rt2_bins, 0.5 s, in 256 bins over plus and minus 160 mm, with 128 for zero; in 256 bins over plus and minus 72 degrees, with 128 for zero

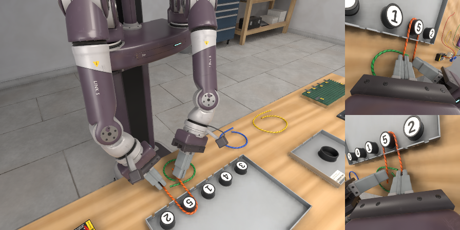R 456 -302 24, 36 35 -86, -12 -90 -42, 4. L 473 -240 28, 13 -58 -80, -11 -81 57, 4. Camera 745 -523 525, -58 55 -60, 69 72 0

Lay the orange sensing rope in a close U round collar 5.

0 128 123 128 128 128 128 211 129 130 129 128 128 128 212
